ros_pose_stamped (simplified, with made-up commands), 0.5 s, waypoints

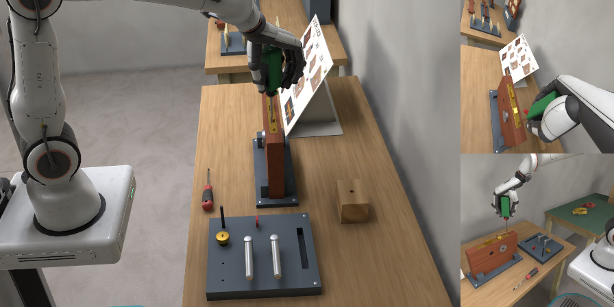R 561 276 357, -2 -2 -100, 71 70 -2, 35, tips 24 40 176, 30 97 179, 6 96 179, -17 89 173, -39 92 155. Base. Camera 503 -978 1021, -4 82 -57, 100 0 -8
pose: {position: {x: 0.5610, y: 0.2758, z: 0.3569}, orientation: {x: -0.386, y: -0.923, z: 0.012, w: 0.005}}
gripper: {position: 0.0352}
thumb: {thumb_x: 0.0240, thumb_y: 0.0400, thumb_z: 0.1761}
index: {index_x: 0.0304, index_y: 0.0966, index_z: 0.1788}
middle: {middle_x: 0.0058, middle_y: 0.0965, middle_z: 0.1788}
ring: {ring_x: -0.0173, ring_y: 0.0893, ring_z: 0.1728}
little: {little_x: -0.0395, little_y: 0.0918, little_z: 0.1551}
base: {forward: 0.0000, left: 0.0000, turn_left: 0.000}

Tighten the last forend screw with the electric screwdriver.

pose: {position: {x: 0.5614, y: 0.2748, z: 0.3494}, orientation: {x: -0.385, y: -0.923, z: 0.016, w: 0.003}}
gripper: {position: 0.0199}
thumb: {thumb_x: 0.0280, thumb_y: 0.0820, thumb_z: 0.1601}
index: {index_x: 0.0292, index_y: 0.0687, index_z: 0.1698}
middle: {middle_x: 0.0066, middle_y: 0.0823, middle_z: 0.1737}
ring: {ring_x: -0.0173, ring_y: 0.0898, ring_z: 0.1728}
little: {little_x: -0.0394, little_y: 0.0922, little_z: 0.1551}
base: {forward: -0.0001, left: -0.0001, turn_left: 0.000}
